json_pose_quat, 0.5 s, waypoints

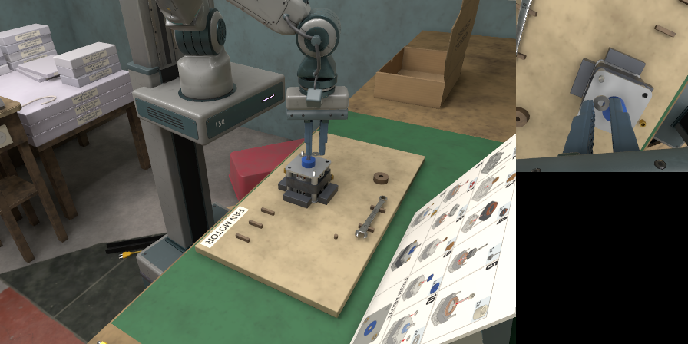R 506 -120 137, 0 0 -100, -81 -58 0, 14. Camera 890 -703 545, -57 61 -55, 75 65 -5
{"arm": {"position": [0.506, -0.120, 0.137], "rotation": [0.001, -0.890, 0.456, 0.001], "gripper": 0.014}}

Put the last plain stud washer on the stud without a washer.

{"arm": {"position": [0.506, -0.120, 0.117], "rotation": [0.001, -0.902, 0.432, 0.002], "gripper": 0.011}}
